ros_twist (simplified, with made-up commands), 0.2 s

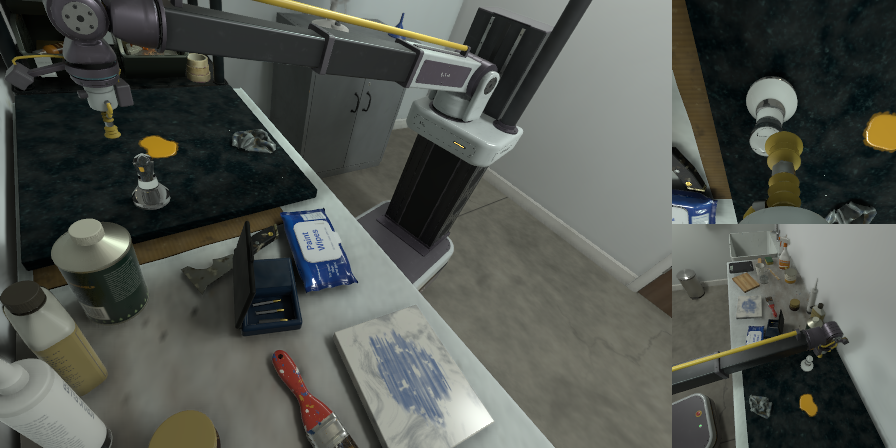R 1053 -186 1025, 0 0 -100, 0 -100 0, 40. Camera 1204 425 1389, -61 -41 -68, -68 70 19

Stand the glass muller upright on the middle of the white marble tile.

twist: {linear: {x: -0.087, y: 0.069, z: -0.009}, angular: {x: 0.00, y: 0.00, z: 0.00}}
gripper: {position: 0.040}
